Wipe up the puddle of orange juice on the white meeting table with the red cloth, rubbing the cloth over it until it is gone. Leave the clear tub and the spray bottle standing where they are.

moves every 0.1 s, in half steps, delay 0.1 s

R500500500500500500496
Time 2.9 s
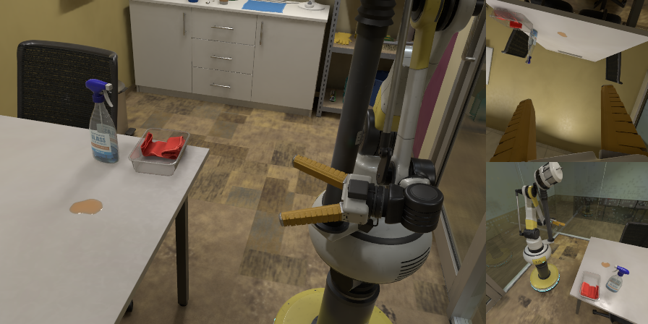C532 R531632436405511529478543412111e595542466

R505504489498498495500
R512512472493498486489
R524518454488496477500
R536520441487496470482
R547514442485496465500
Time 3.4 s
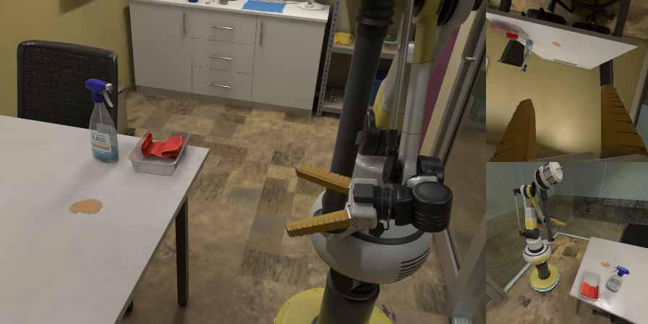C532 R534635429406523526485540410111e596541470

R554506445486496461475
R561496454486496461500
R564488462485500463471
R570476473484502461500
R572466485486504461492
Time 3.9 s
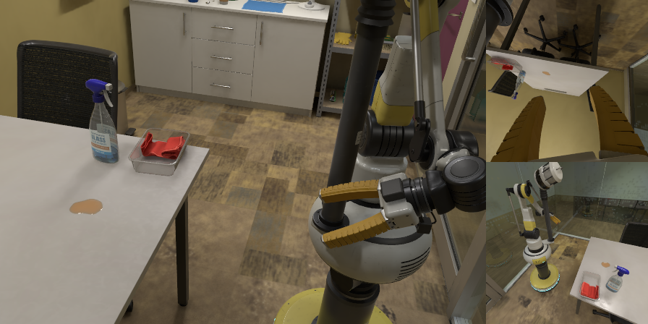C532 R550634417419555521497531405079e598537487

R577454498485508463500
R579444510487510464493
R576436526487514464500
R574430540488516467493
R567426551488520471500
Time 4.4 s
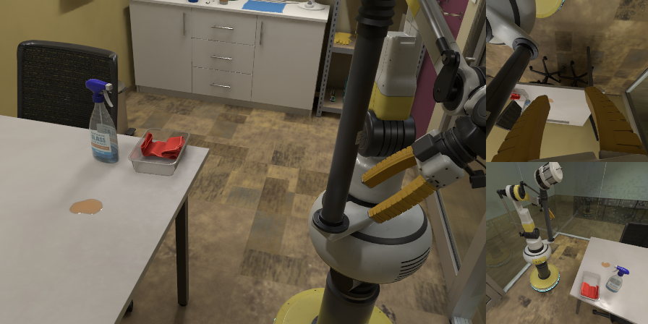C532 R570620419443580518497520402061e596537510

R562426559490522474492
R555424569491526475500
R546428574492528477500
R542428579493530480500
R537432586494530484500
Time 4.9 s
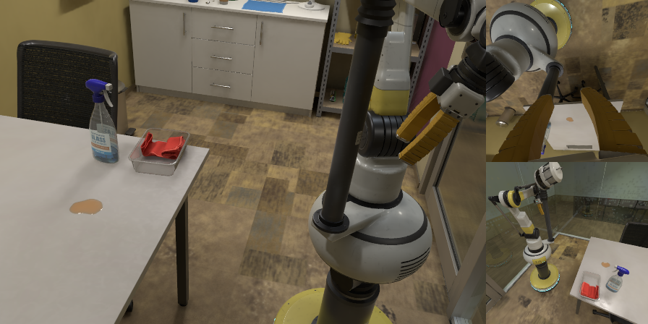C532 R585600436466592520480513403051e593542532

R531436590496532485500
R526438596497534486500
R521442598497534488500
R518448601498534488500
R515454602498534488500
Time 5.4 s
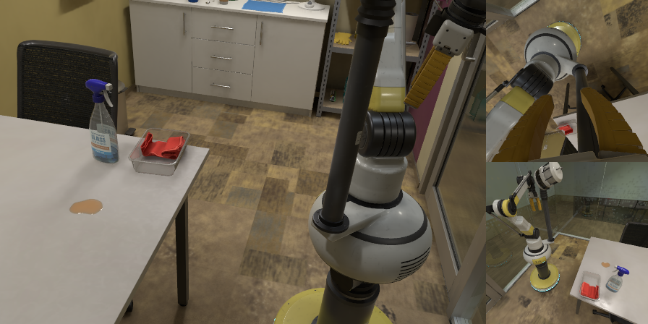C532 R592584460484596521455511412051e591551550

R513456608498536488500
R510462609498534488500
R507468605497534488500
R503476584495532487500
R500486556495530491500
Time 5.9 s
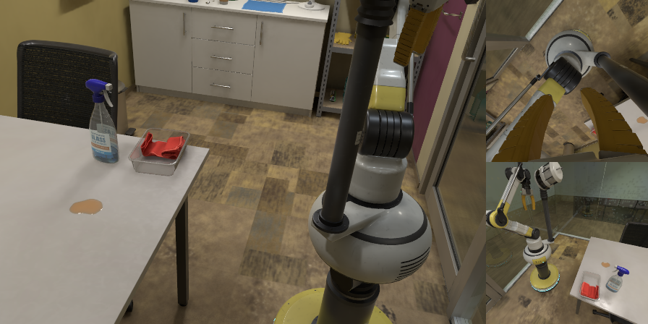C532 R594574487501598519432515429051e602564565

R496492531495532496500
R488494517496536498500
R485496509496534498500
R478498501494534498500
R471502496494532499500
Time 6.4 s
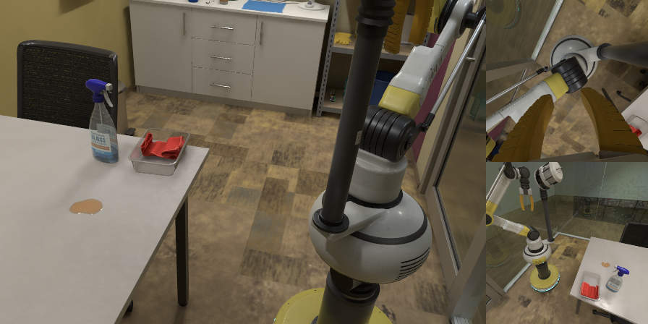C532 R593572493511599511414515450051e641568553

R463504495492528503500
R442506497491526507500
R421508497490528509500
R401510497493528512500
R387512506496530515500
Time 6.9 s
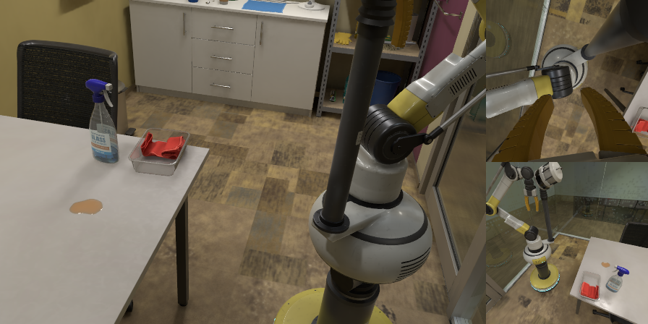C532 R579573491510599498404510473051e661564517

R385514514497532516500
R384514518497532516500
R383516524497532516500
R387518530499532517500
R392520534500530515500
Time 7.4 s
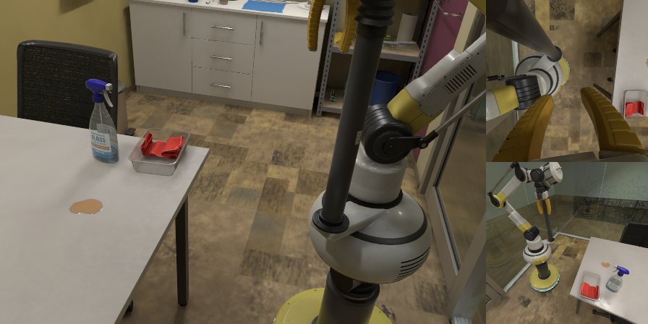C532 R549577495498600493400498501051e653554498

R389522540500532515500
R389526546498532514500
R395528546499532513500
R395530551499532513500
R398532554499532513500
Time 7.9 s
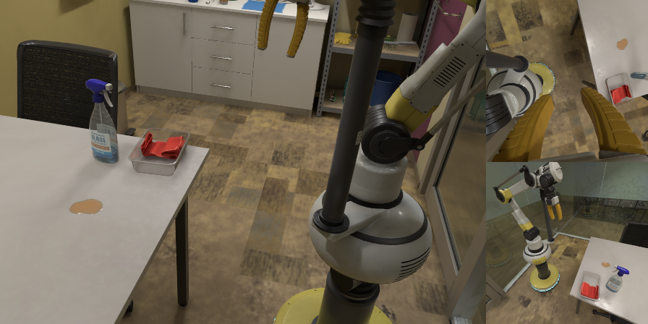C532 R521583506485599493405488529051e638546492

R406536557499532513500
R408540558498532510500
R406544562498534510500
R411546564498534510500
R417550567497532512500
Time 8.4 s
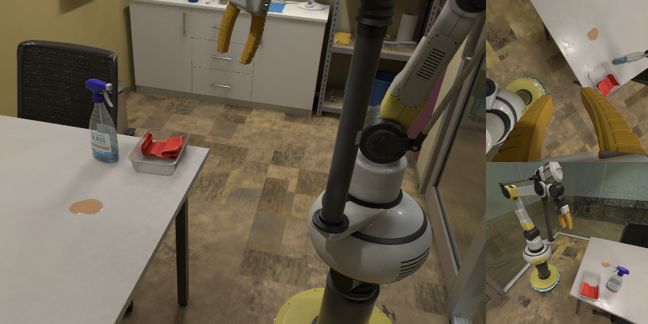C532 R497593521476597496419482555051e621539492

R419554567495532511500
R421558568494534508500
R428560567495534507500
R432564567496532509500
R435568570494532508500
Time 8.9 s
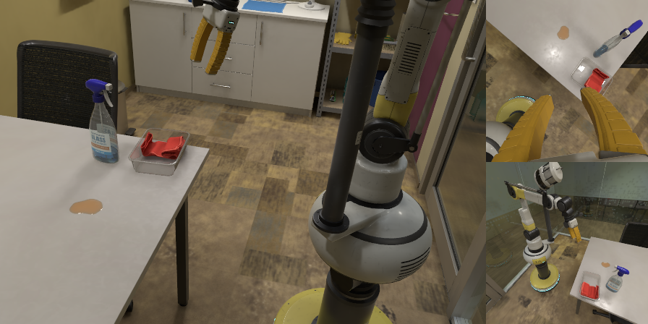C532 R477608538469595499440481577051e602536497

R440572568492532508500
R442576569492534508500
R448580565493532506500
R454584563493532506500
R459588561491532505500
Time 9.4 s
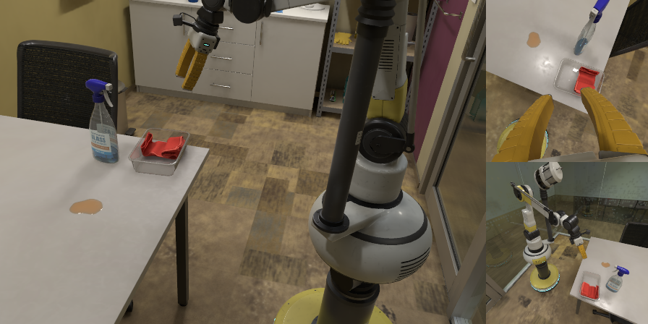C532 R462628555463593501465485592051e583537506

R464590559491532505500
R468592554491530505500
R471596553489530504500
R475598548489530504500
R481594540489528504500
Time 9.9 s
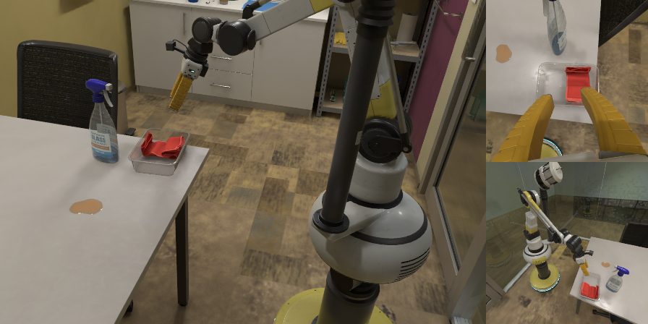C532 R453653570459591503493493600051e564544517

R489582530490524502500
R492566523493518501500
R497538512496510500500
hold
hold
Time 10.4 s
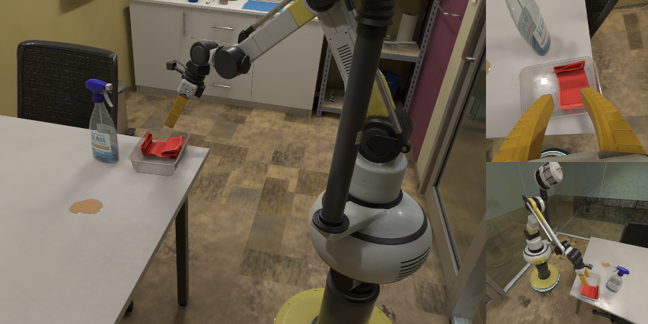C532 R450669576458591504509500600051e553552526

hold
R497504501
R487520505
R475540509
R465556511500502500500
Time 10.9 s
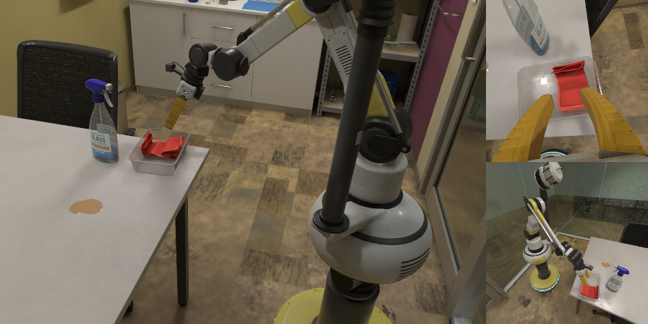C532 R449672577458591504509500600051e551553527

R462566512
R460568513
R460566513
R466560509
R473554506
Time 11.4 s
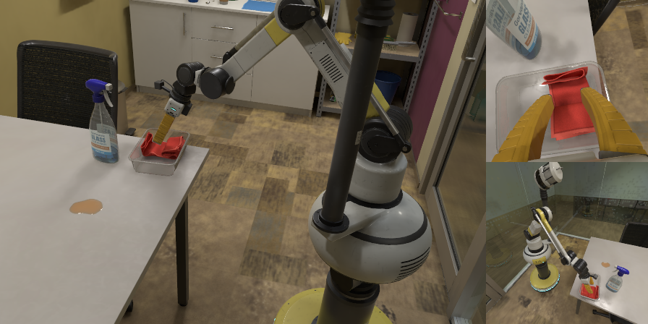C532 R438689580458591504510500599051e539565534

R483546504
R490538502
R495532502
R496528500500500500486
R496518500
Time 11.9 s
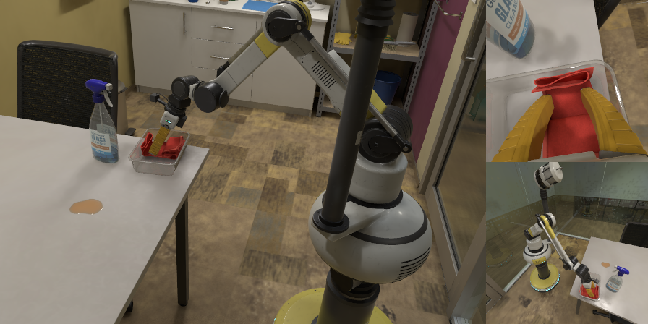C532 R435699581458591504510500599051e532574537

R497510501500500500490
R495510502500500500490
R495510502500500500490
R496510500500500500490
R496510500500500500490
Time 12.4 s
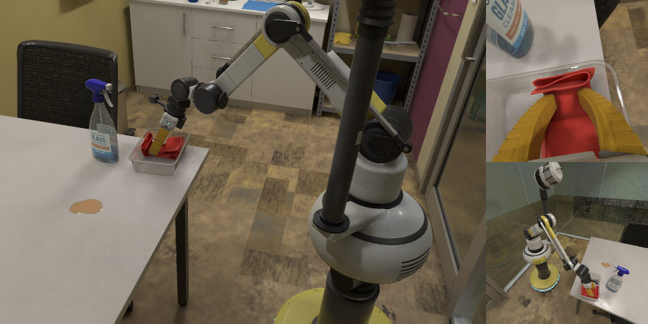C532 R434700581458591505510500599041e531576537

R496510500500500500490
hold
R496510500500500500490
R497508501500500500490
R497508501500500500490
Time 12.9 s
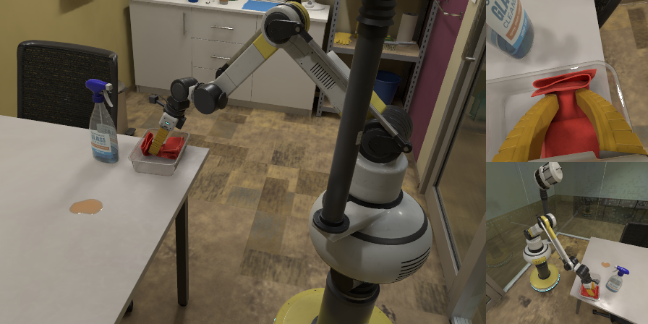C532 R434701581458591505510500599032e531576537

R497508501498500499490
R497508501498500499490
R497508501499500502490
R497508501499500502490
R497508501500500500490
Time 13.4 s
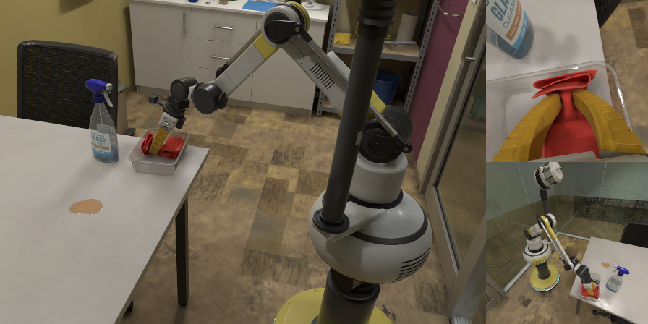C532 R434701581458590504510500599016e531576537

R498508499500500500492
R498506499500500500493
hold
hold
hold
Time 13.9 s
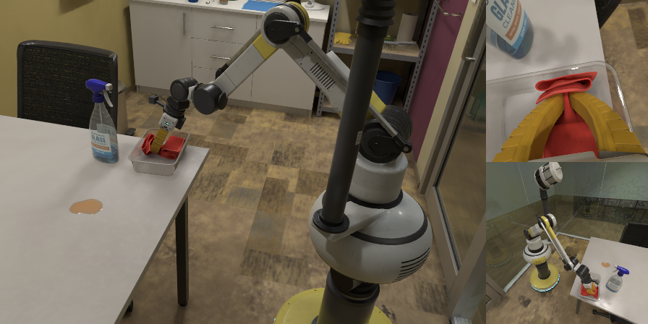C532 R434701581458591505510500599008e531576537

hold
hold
hold
hold
hold
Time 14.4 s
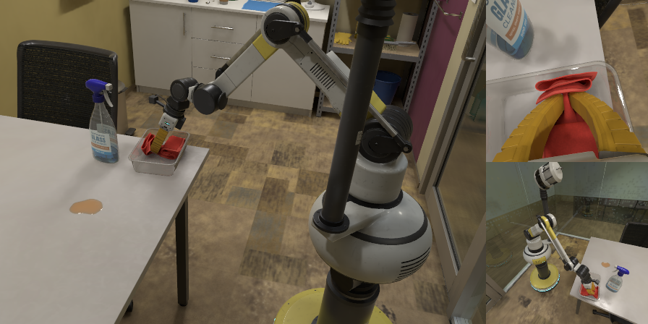C532 R434701581458591505510500599008e531576537

hold
hold
hold
hold
hold
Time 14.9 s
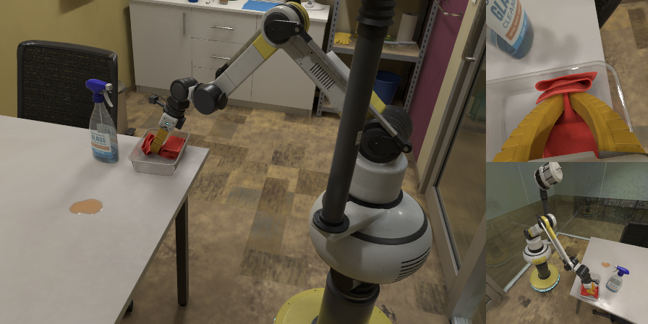C532 R434701581458591505510500599008e531576537

hold
hold
hold
hold
hold
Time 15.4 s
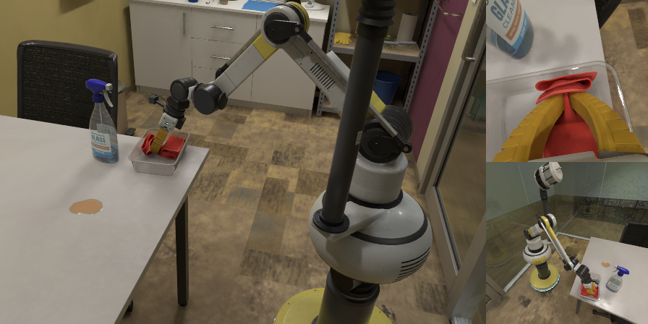C532 R434701581458591505510500599008e531576537

hold
hold
hold
hold
hold
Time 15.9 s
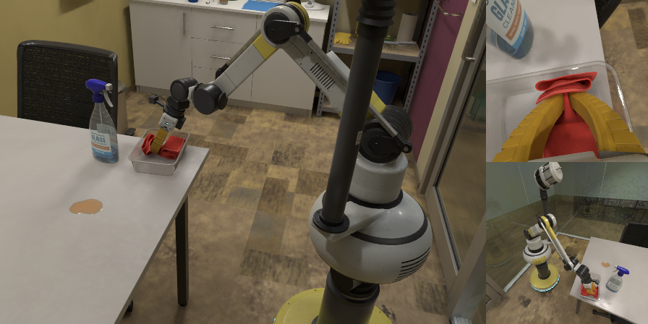C532 R434701581458591505510500599008e531576537

hold
hold
hold
hold
hold
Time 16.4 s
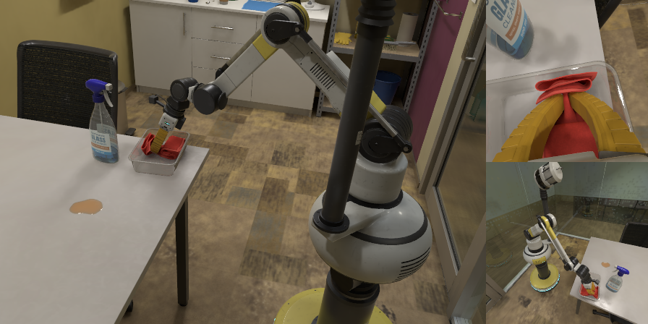C532 R434701581458591505510500599008e531576537

hold
hold
hold
hold
hold
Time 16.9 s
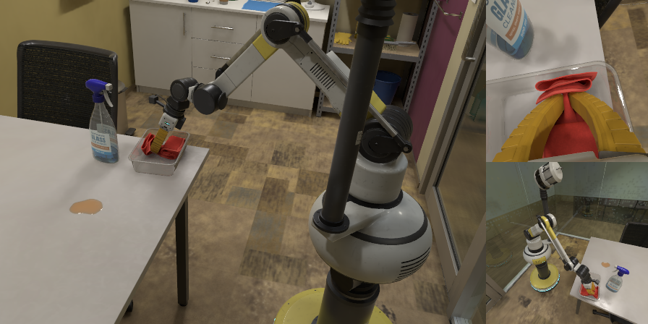C532 R434701581458591505510500599008e531576537

hold
hold
hold
hold
R500502500
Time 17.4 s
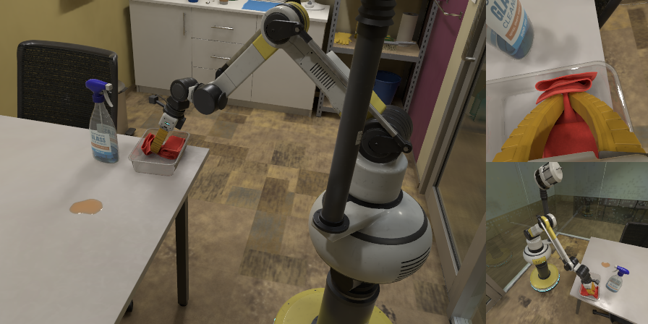C532 R434701581458591505510500599008e531576537

R500478500
R501450498
R503426497
R504412495
R505408493
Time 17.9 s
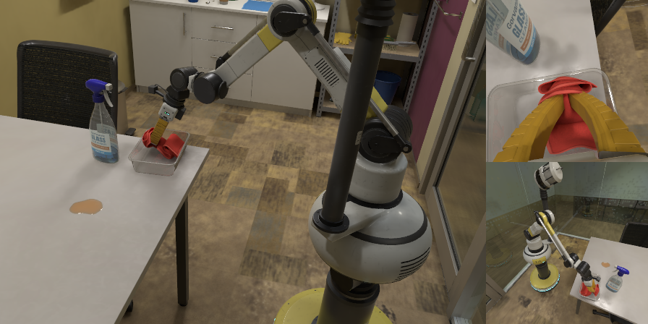C532 R434690580458591504510500599008e534570535

R507404490
R509404484
R511402479
R516398474
R518398473
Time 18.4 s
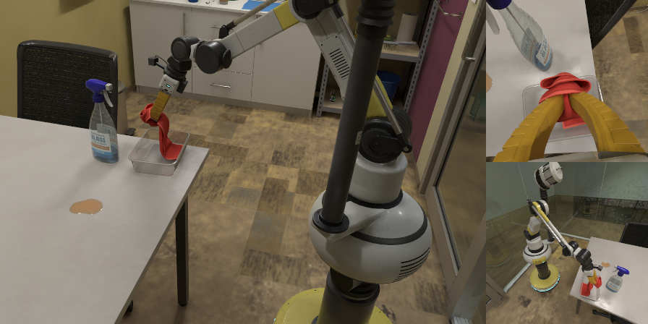C532 R437664576458591504510500599008e546557528

R518400473
R516404474
R513424480
R509446484
R506470492
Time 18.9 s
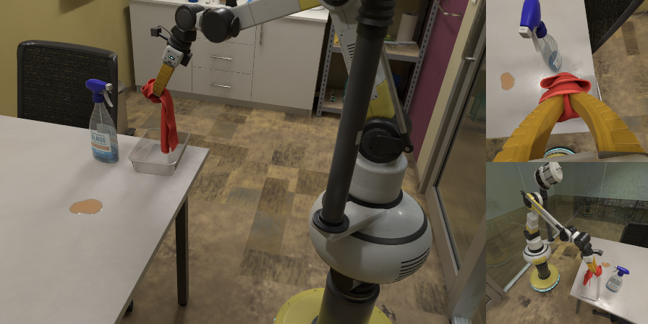C532 R441641570458591505510500599008e559547519

R502488496
hold
hold
hold
hold
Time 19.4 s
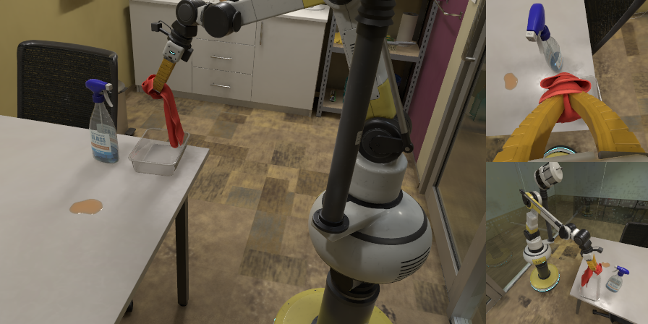C532 R441638569458591505510500599008e561545518

hold
hold
hold
hold
hold
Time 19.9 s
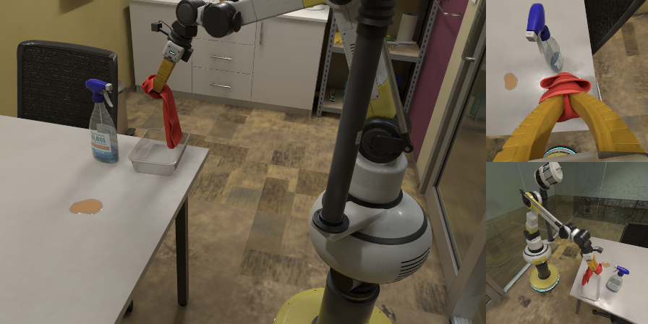C532 R441638569458591505510500599008e561545518

hold
hold
hold
hold
hold
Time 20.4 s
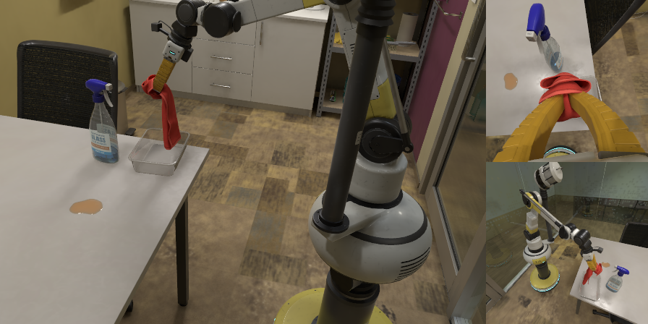C532 R441638569458591505510500599008e561545518

hold
hold
hold
hold
hold
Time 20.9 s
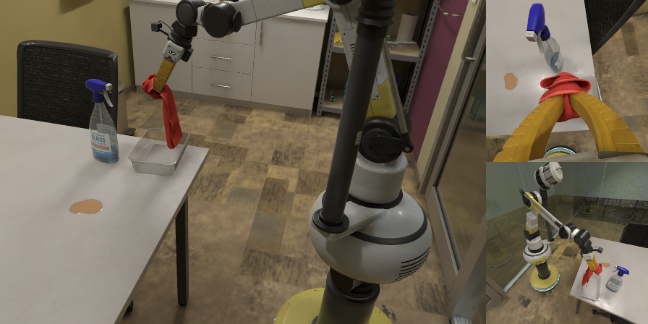C532 R441638569458591505510500599008e561545518

hold
hold
hold
hold
hold
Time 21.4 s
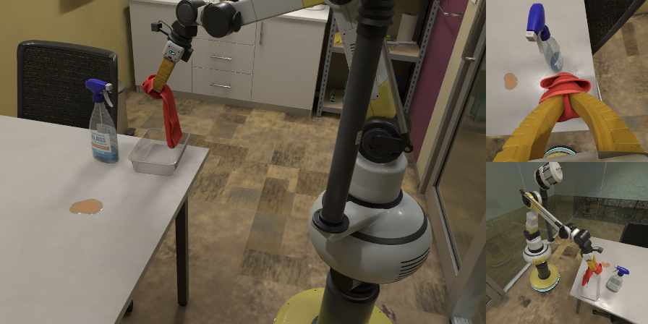C532 R441638569458591505510500599008e561545518

hold
hold
hold
hold
hold
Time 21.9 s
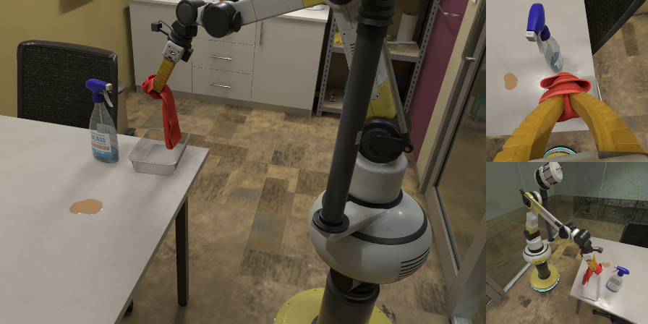C532 R441638569458591505510500599008e561545518

hold
hold
R493500471
R485498439499498502500
R477496412
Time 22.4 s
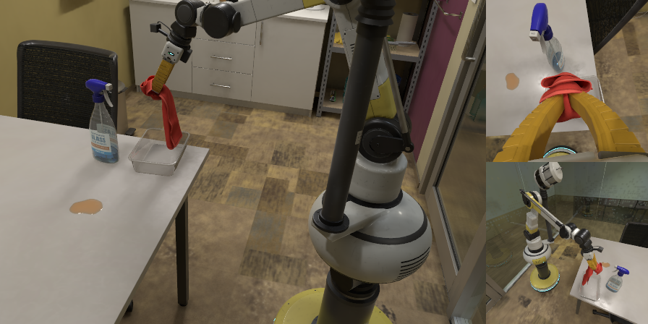C532 R440638565458590504510500599008e561545517

R475496402499496502500
R469500395
R461506392499496502500
R453514397499494502500
R448520404
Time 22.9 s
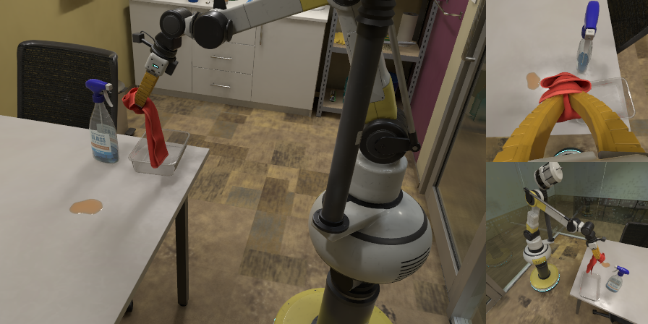C532 R432638539456590503507500600008e561544510

R442528412499496502500
R436536416499496502500
R432542421499496502500
R430544424499496502500
R435550429498496504500
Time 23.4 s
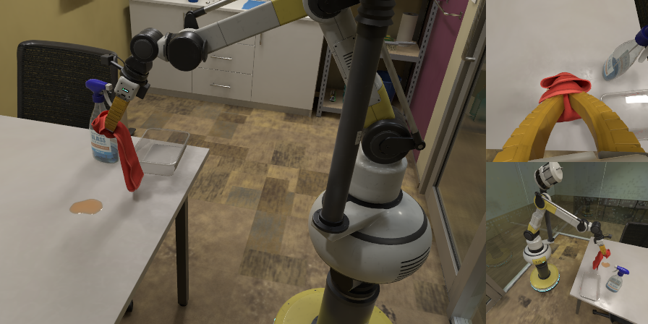C532 R416647517455589502504500600008e548550505

R440560433498496504500
R454578445
R470592459
R486600477
R498604490
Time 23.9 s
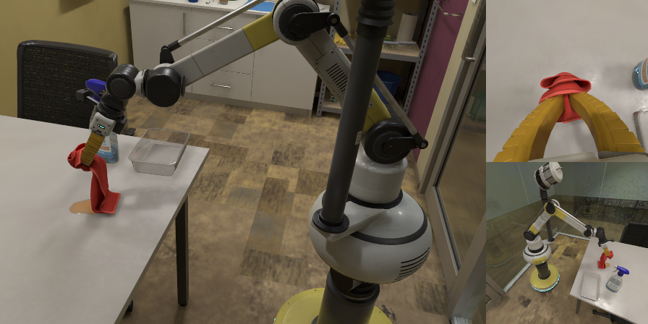C532 R404667502454589501502500600008e533562500

R508604497
R509602499
R507588499
R504576500
R503560499
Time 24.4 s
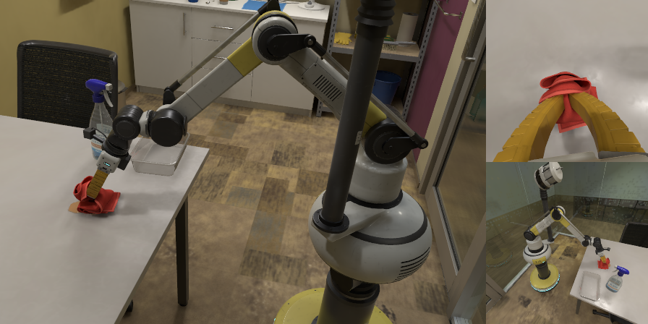C532 R405693502453588501502500600008e522573500

R502542501
R502522501
hold
hold
hold
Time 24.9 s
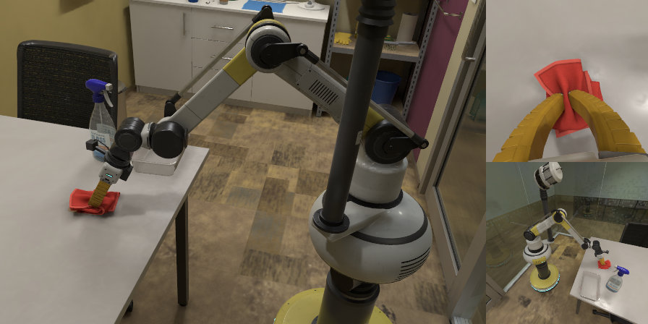C532 R405700502453588501502500600007e519578500

R469506502
R443506506
R447506523
R476504535
R521506527
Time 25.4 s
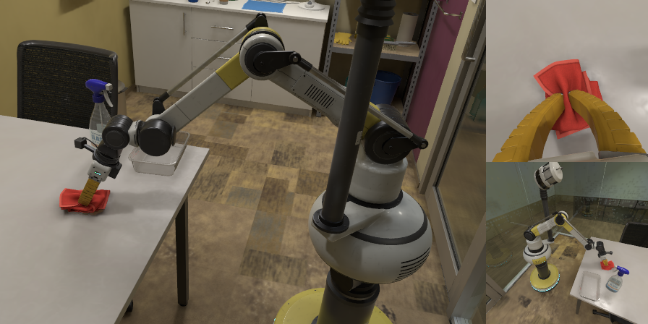C532 R397700504454589501502500600007e516583501

R555506499
R553504462
R521506435
R476506435
R441504451
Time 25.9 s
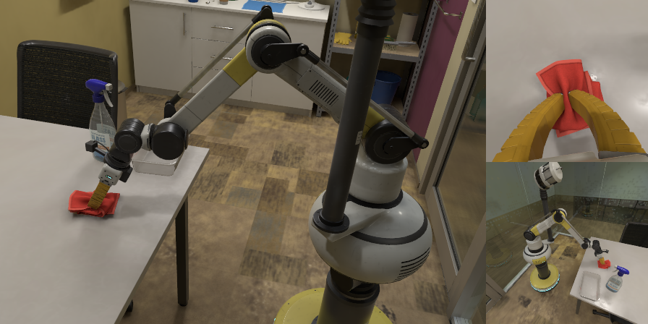C532 R405700498453588501502500600007e519578499

R419506485
R419506515
R436506549
R463506571
R505504579
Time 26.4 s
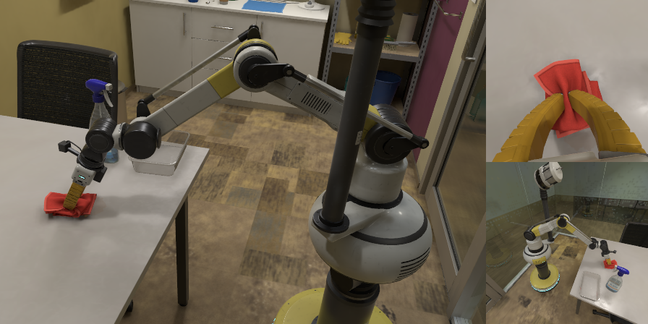C532 R389700498455589501502500600007e512590498

R540506569
R569504547
R580506521
R584506492
R579506469501500498500
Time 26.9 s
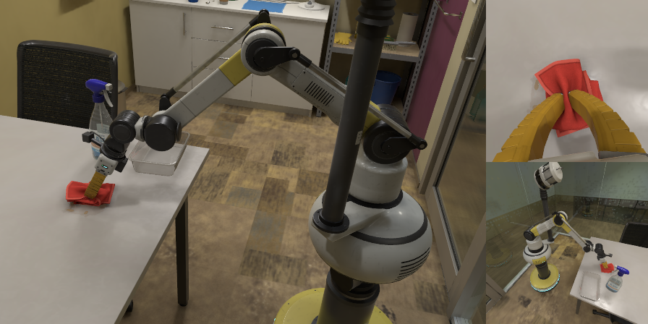C532 R399700512453588500502501600007e517582505

R554506440
R526506424
R489506419
R457506427
R430506446
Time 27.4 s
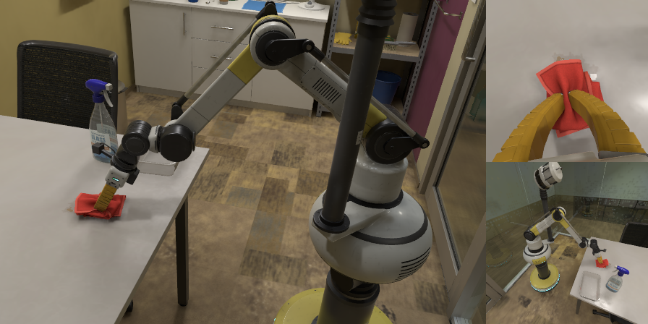C532 R409700496453588501502500600007e521576498

R418504469
R411506499
R414506522
R431506549
R450506570
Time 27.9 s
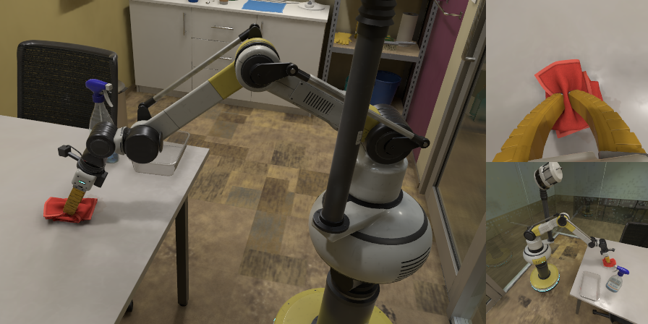C532 R389700493455589501502500600007e513588495

R485504581
R518504580
R550506567
R571506548
R585504521
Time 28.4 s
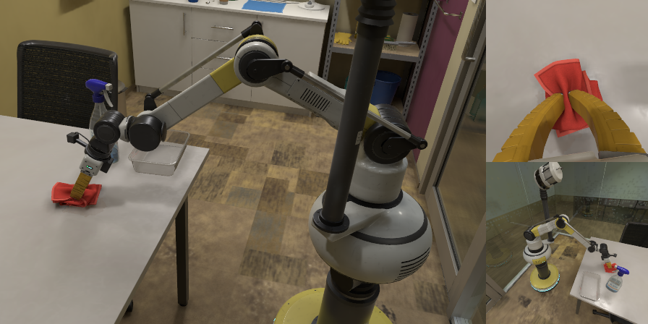C532 R392700511453588500502500600007e513589504

R589506497
R580506467
R565500450
R544470454
R526436474
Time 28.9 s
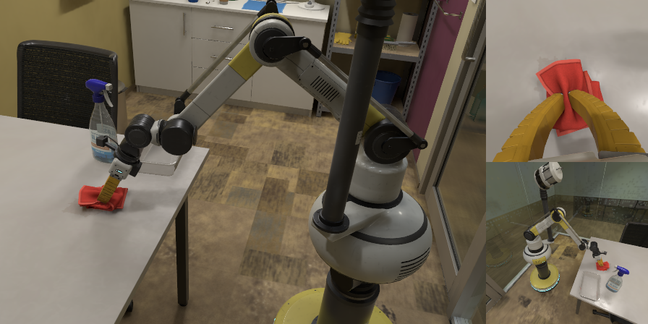C532 R411699506453588501502500600007e521576502

R519406495
R514394513
R517394527
R521398537500502500500
R530404548501508498500
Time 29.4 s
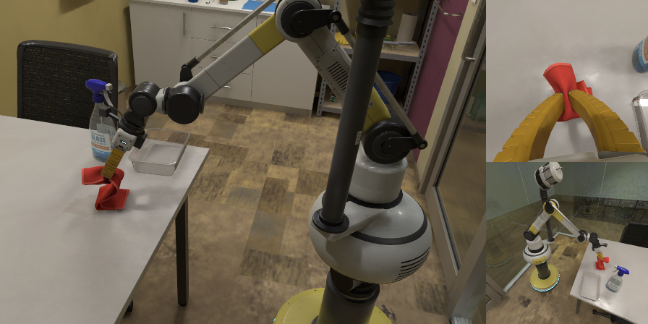C532 R416674507454589501502500600007e534560502

R536408559500514496500
R540414565500516496500
R541418572499516497500
R543422573499514497500
R541428568500514496500
